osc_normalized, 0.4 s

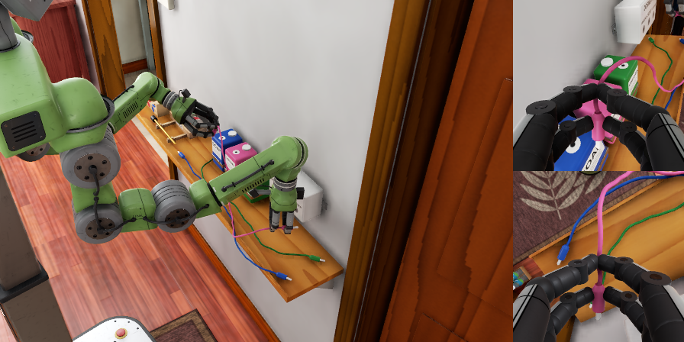R 497 -336 137, -5 3 -100, 60 80 0, 0, tips 19 -6 148, 18 5 147, -18 11 146, -18 -12 146. L 598 92 194, 40 -83 -40, -92 -34 -22, 0, tips 19 3 146, 18 -6 147, -18 -11 145, -18 11 146. Base. Camera -204 -1043 1140, 51 58 -63, 76 -65 1

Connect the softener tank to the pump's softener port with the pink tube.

[0.077, 0.113, 0.053, 0.003, 0.004, 0.573, 1.00, 0.000, 0.000, 0.000, 0.000, 0.000, 0.000, 0.000, 0.000, 0.000, 0.000, 0.000, 0.000, 0.117, -0.301, 0.004, -0.523, -0.070, 0.269, 1.00, 0.000, 0.000, 0.000, 0.000, 0.000, 0.000, 0.000, 0.000, 0.000, 0.000, 0.000, 0.000, 0.000, 0.000, 0.000]
